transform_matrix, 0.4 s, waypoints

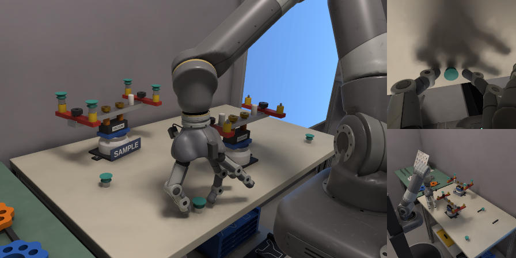R 338 164 32, -9 -4 -99, -20 -98 6, 48, tips 0 -37 176, 30 125 156, 0 34 178, -30 125 157. Base. Camera -74 634 428, 64 -68 -34, -71 -70 6
matrix: 0.976 -0.198 -0.095 0.338 -0.203 -0.978 -0.044 0.164 -0.084 0.062 -0.995 0.032; gripper: 0.048; thumb: 0.000 -0.037 0.176; index: 0.030 0.125 0.156; middle: 0.000 0.034 0.178; ring: -0.030 0.125 0.157
base: 0.000 0.000 0.000

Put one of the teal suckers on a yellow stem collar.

matrix: 0.976 -0.198 -0.092 0.338 -0.202 -0.978 -0.043 0.164 -0.081 0.060 -0.995 0.032; gripper: 0.037; thumb: 0.000 -0.028 0.176; index: 0.030 0.126 0.157; middle: 0.000 0.026 0.178; ring: -0.030 0.124 0.156
